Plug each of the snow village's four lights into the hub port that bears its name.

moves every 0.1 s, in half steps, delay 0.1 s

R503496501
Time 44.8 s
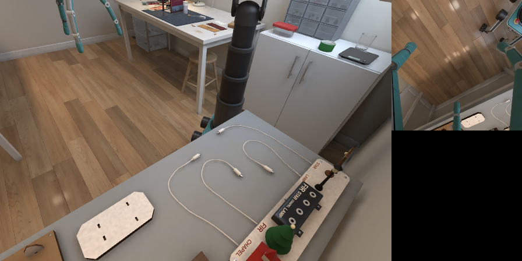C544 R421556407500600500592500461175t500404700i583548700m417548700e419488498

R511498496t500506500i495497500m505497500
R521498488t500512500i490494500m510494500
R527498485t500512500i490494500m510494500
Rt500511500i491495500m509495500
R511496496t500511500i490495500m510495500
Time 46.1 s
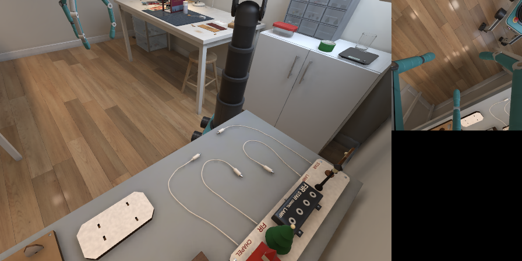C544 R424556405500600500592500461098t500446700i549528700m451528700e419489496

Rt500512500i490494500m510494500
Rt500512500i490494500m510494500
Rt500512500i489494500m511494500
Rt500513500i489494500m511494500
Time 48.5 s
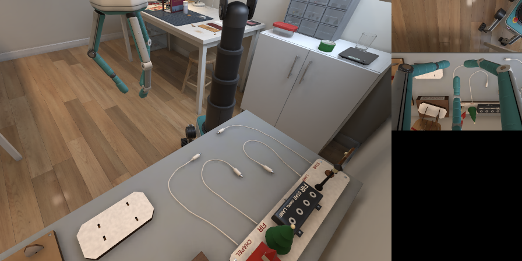C544 R474556335500600500598500519034t500476699i520512700m480512700e419489408

hold
hold
hold
R511498502498492501500
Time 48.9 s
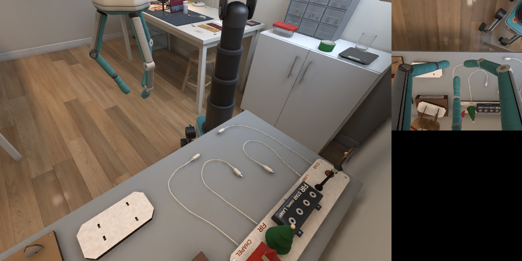C544 R475556334500600500598500519034t500476699i520512700m480512700e419489407

R526500501497482499500
R551502498495464498500
R575506494492448495500
R600514491487428494500
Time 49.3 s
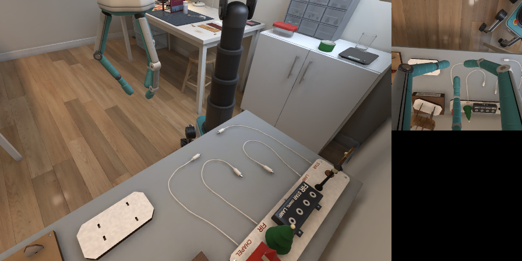C544 R478556334501600499596500527034t500476699i520512700m480512700e420490406

R617522491483414496500
R625532490481406496500
R627542491480402497500
R625552490478402500500
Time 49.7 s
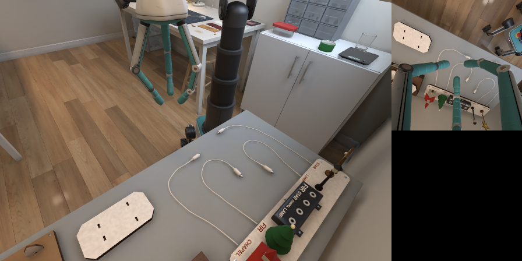C544 R494559332505600493577501564034t500476699i520512700m480512700e425495400

R621562492477402501500
R615572492474402504500
R607582493472402505500
R598590494471402507500
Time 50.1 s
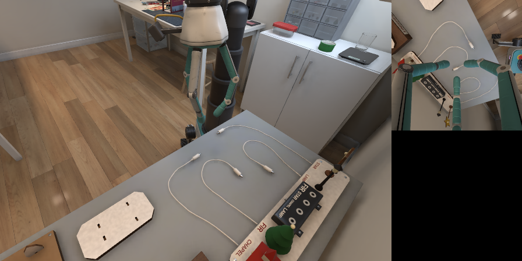C544 R514569330511598485534510594034t500476699i520512700m480512700e433503395

R588600496471404509500
R574608497469408510500
R564614499470412512500
R548614501474424510500
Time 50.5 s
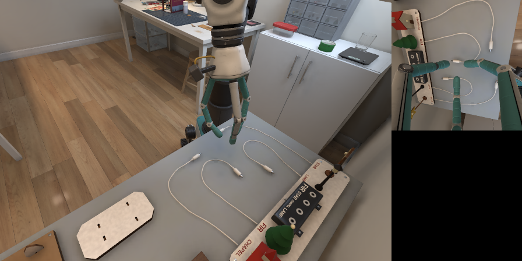C544 R529584328516596478482525595034t500476699i520512700m480512700e440511393

R535606501478440509500
R524590501485460506500
R513570501490476502500
R510550503494488500500
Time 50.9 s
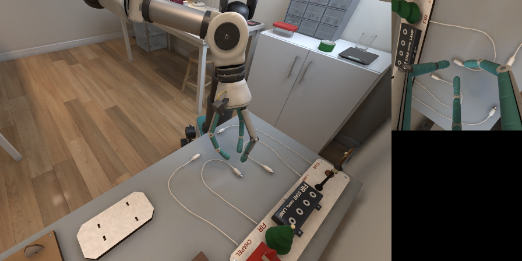C544 R535601327520594472448534578034t500476699i520512700m480512700e444517394

R503532503
R503516501
hold
hold
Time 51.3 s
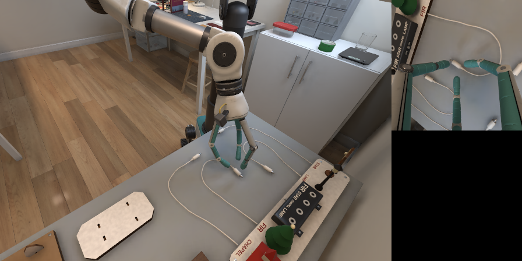C544 R536608327522593471444536575034t500476699i520512700m480512700e445520395

hold
hold
R504508505t500505500i495497500m505497500
R505518507500502500500
R505526507t500505500i495497500m505497500
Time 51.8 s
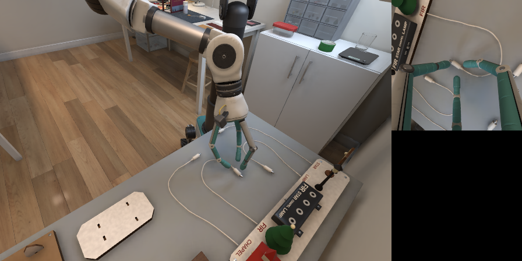C544 R537609327522593471444536575028t500480699i518510700m482510700e445520395

R503524503t500502500i497498499m503498499
R501518502t500509498i489493496m511493496
R501514502t500502500i497498499m503498499
R501510502t500507498i491495497m509495497
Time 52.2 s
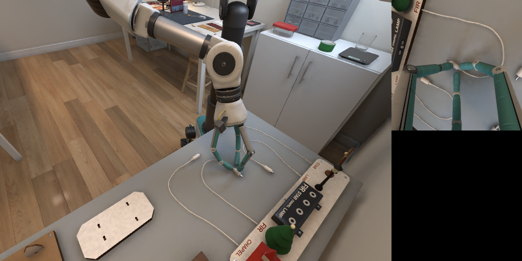C544 R537613327522593471445536575009t500487698i509505697m491505697e446522395

R501510502t500497501i506504502m494504502
hold
Rt500495502
Ri502501501m498501501
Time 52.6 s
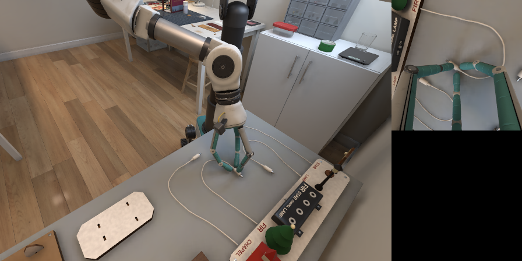C544 R537614327522593471445536575016t500486699i513508699m487508699e447523396

R501502502t500497501
R501502502501500502500
hold
hold
hold
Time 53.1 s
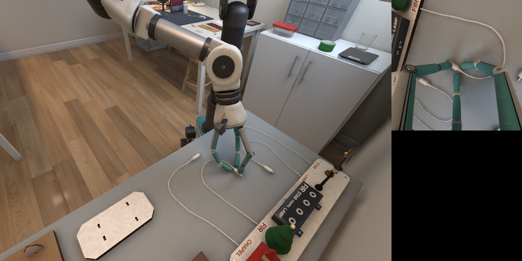C544 R537614327522593471445536575020t500482700i514508700m486508700e447523395

Rt500501500
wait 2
R502502499t500502500
R506502498
R507502495
R507502495
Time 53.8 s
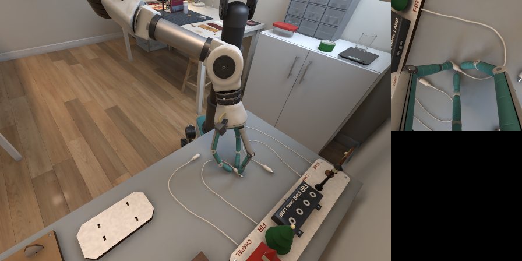C544 R537614327522593471445536575019t500484699i514508700m486508700e447523395

R506502493
R505502496
R504502499
hold
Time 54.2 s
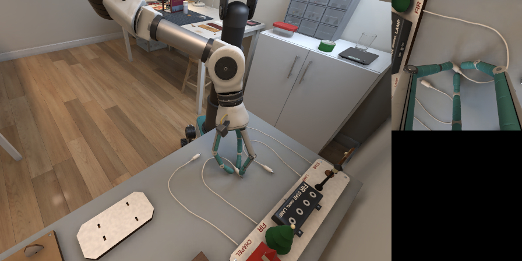C544 R538614325521593471445536575019t500485699i514508700m486508700e448523394

R503502501
Ri495497500m504497500
hold
Ri495497500m505497500
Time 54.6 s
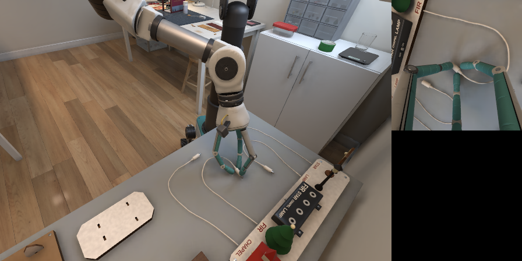C544 R538614325521593471445536575015t500485699i511507700m488506700e449523394

Ri499500500m505498500
Rt500502499i496498498m504498498
Rt500507498i490494496m509495496
R501498502t500508497i488493495
